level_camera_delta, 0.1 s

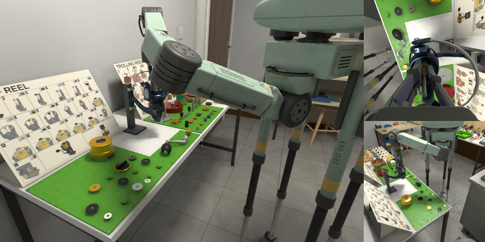R -103 217 819, 0 100 0, -79 0 61, 12. Base. Camera 431, 0 41 91, 100 -1 0

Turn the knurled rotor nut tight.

R499505500500558500501 B500500500
